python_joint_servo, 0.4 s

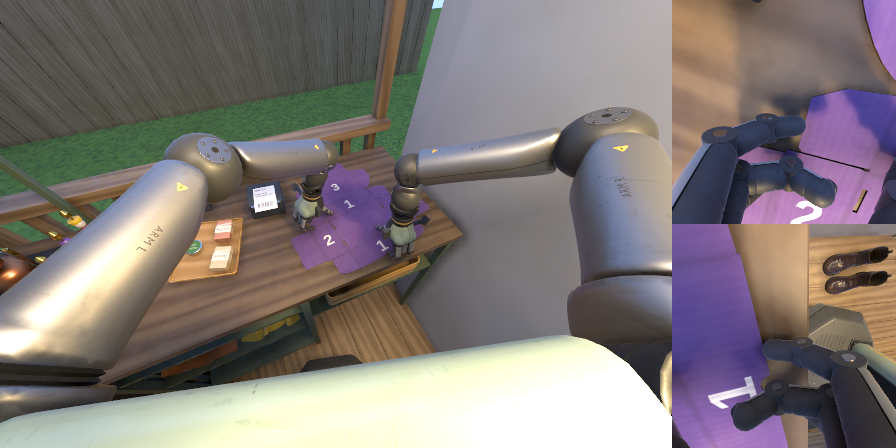R joints 95 38 -123 100 -67 5 -46, 467 -249 12, -16 -5 -99, -94 -29 17, 69, tips 0 -109 120, 23 -7 135, 0 -22 98, -23 -7 135. L joints 91 -11 -130 50 -68 22 -87, 611 32 17, -2 18 -98, 48 -86 -16, 62, tips 0 101 128, 23 7 135, 0 22 97, -23 7 135. Torso joints 759. Base. Head -7 53. Camera 131 -9 655, 59 -8 -80, -12 -99 0
right.servo_j([1.666, 0.657, -2.151, 1.753, -1.165, 0.093, -0.805])
right.gripper.move(0.069)
right.move_thumb(0.000, -0.109, 0.120)
right.move_index(0.023, -0.007, 0.135)
right.move_middle(0.000, -0.022, 0.098)
right.move_ring(-0.023, -0.007, 0.135)
left.servo_j([1.596, -0.185, -2.275, 0.878, -1.186, 0.386, -1.524])
left.gripper.move(0.062)
left.move_thumb(0.000, 0.101, 0.128)
left.move_index(0.023, 0.007, 0.135)
left.move_middle(0.000, 0.022, 0.097)
left.move_ring(-0.023, 0.007, 0.135)
torso.move(0.759)
base.move(0.000, 0.000, 0.000)
head.move(-0.125, 0.925)

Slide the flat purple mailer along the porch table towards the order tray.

right.servo_j([1.628, 0.626, -2.100, 1.856, -1.175, 0.056, -0.589])
right.gripper.move(0.048)
right.move_thumb(0.000, -0.087, 0.140)
right.move_index(0.023, -0.006, 0.135)
right.move_ring(-0.023, -0.006, 0.135)
left.servo_j([1.628, -0.106, -2.287, 0.998, -1.159, 0.358, -1.652])
left.gripper.move(0.040)
left.move_thumb(0.000, 0.084, 0.141)
left.move_index(0.023, 0.006, 0.135)
left.move_ring(-0.023, 0.006, 0.135)
head.move(-0.127, 0.927)
